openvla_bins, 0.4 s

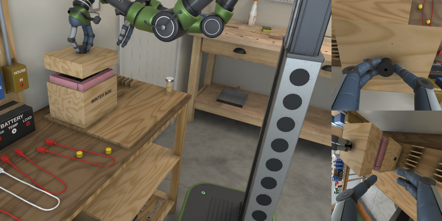R -193 -302 1334, -41 90 -12, -8 10 99, 41, tips 0 -30 145, 12 29 147, -12 29 146. L -316 -235 1159, -6 89 46, -45 38 -80, 23, tips 0 21 144, 12 -20 146, -12 -19 145. Base. Camera 642, 7 -88 -47

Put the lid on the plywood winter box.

128 128 128 128 128 128 84 128 128 128 128 128 128 128 128 128 128 129 129 128 128 128 17 128 128 128 128 128 128 128 128 128 128 128 128
